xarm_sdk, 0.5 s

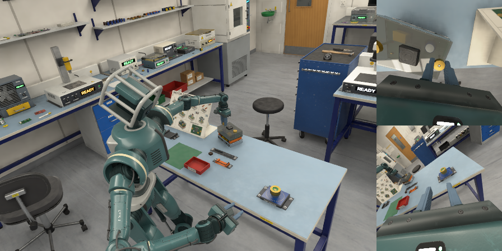R 495 -198 1013, 48 82 -31, 76 -56 -32, 36. L 353 715 895, 0 0 -100, -70 72 0, 24. Base. Camera 562 -984 1883, -24 84 -50, 97 21 -12
right.set_servo_cartesian([494.6, -198.1, 1013.4, -133.7, -63.3, 10.5])
right.set_gripper_position(279)
left.set_servo_cartesian([353.2, 714.7, 894.6, 179.9, 0.0, -135.9])
left.set_gripper_position(185)
base.move(0.0, 0.0, 0.0)

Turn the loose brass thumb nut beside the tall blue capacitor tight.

right.set_servo_cartesian([495.4, -196.5, 1013.3, -133.9, -63.2, 10.8])
left.set_servo_cartesian([353.2, 714.8, 894.6, 179.9, 0.0, -136.2])
left.set_gripper_position(285)
